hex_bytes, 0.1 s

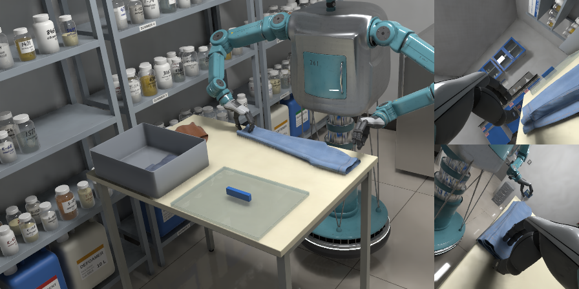R 16 935 2035, 10 99 -9, 75 -13 -64, 45, tips 16 17 124, 21 77 125, 4 77 125. L 421 882 1682, -49 64 -59, 42 77 49, 24, tips 15 -27 125, 21 -67 125, 4 -66 125. Base. Camera 953, -5 44 90, 99 12 0

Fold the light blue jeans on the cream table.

8008008008008008008E48068157FD8017F2800800800800800800800800800800BE7800800800800800800800800800800800800
